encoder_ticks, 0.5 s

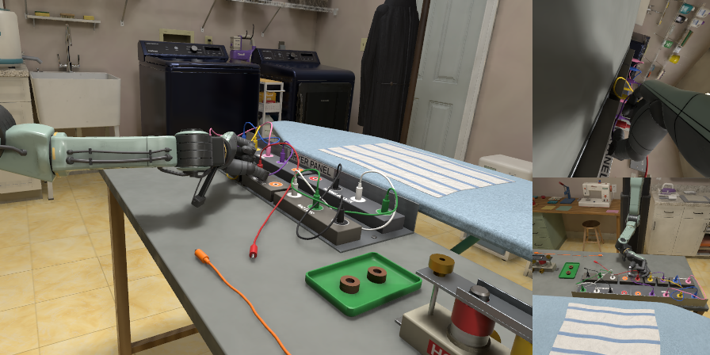R joints 13 -1 91 72 -50 -151, 658 31 47, 93 -4 -36, 8 99 10, 20, tips 22 29 129, 23 83 130, 8 52 87, -13 49 76. Torso joints 684. Base. Camera 183 -773 329, 50 81 -31, 86 -50 6
2197,2036,3089,2871,1477,335,20,22,29,129,23,83,130,8,52,87,-13,49,76,684,0,0,2048

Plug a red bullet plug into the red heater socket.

2216,1982,3187,2831,1445,396,34,22,22,129,20,97,129,8,53,90,-13,49,80,684,0,0,2048
